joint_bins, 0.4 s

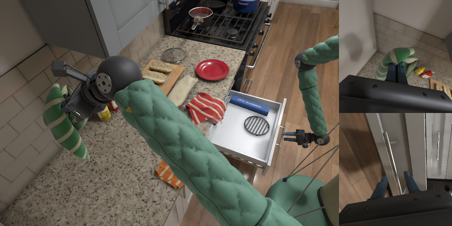R joints 12 43 -116 87 -46 -99 63, 172 -375 42, 82 -35 -44, 41 -17 90, 46. L joints 84 29 -60 75 47 -63 32, 1113 177 982, 84 -14 -53, -16 -99 0, 4. Torso joints 865. Base. Camera 796 519 1366, 11 -64 -76, -99 -7 -8

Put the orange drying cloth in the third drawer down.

134 143 121 160 125 125 115 106 128 128 128 127 128 128 128 2 128 128 128 128
